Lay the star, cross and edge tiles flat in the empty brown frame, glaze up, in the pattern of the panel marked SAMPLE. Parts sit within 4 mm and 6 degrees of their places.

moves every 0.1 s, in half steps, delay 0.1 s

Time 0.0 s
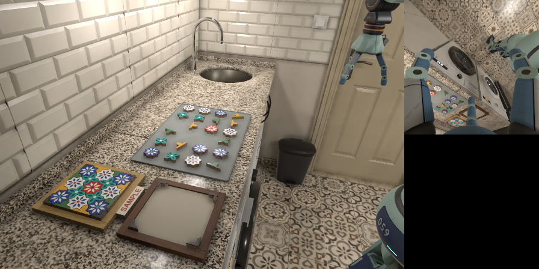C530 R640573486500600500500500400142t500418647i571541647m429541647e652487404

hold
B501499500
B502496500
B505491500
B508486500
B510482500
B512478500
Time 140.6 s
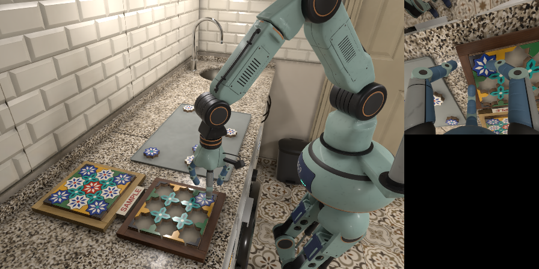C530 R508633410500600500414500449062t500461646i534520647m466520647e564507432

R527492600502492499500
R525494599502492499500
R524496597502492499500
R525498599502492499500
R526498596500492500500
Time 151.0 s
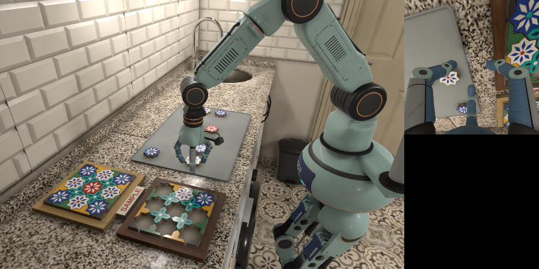C530 R496631436500600500414500449062t500461647i534519646m466519646e559510442

R518504605502494499500
R517506604500494500500
R517510599500494500500
R516514586502494499500
R511512563
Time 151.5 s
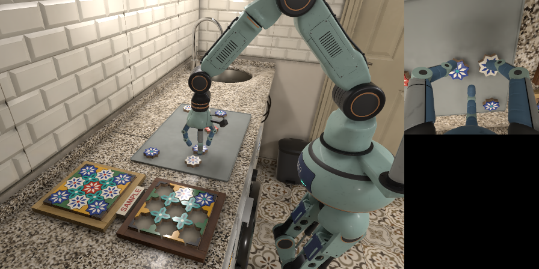C530 R501633463500600500417500444062t500461647i534519646m466519646e561507456

R507510544502496499500
R504508523
R501508506
R500506500
hold
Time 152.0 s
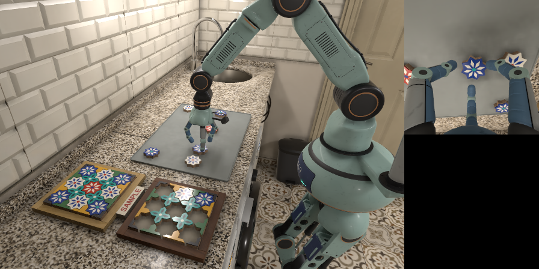C530 R503635471500600500418501442062t500461647i534519646m466519646e560509461

hold
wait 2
R501508497
R501518497
R502524499
R500522500
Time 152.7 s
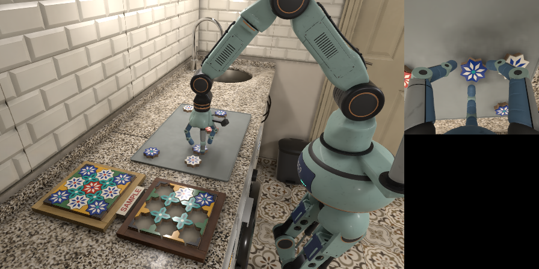C530 R503638471500600501418501442062t500461647i534519646m466519646e559510461

R500512500
hold
hold
hold
Rt500512500i490495500m510494500
hold
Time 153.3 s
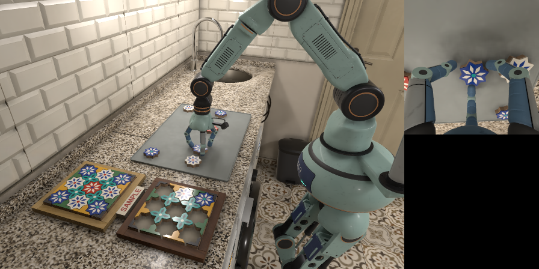C530 R503640471500600501418501442062t500461647i534519646m466519646e557511461

Rt500512500i490494500m510494500
Rt500501499i499499499m502499499
Rt500504498i494496497m506496497
Rt500508497i490494496m511493496
R500498500t500509497i489494496m512493496
R500480500m511494496
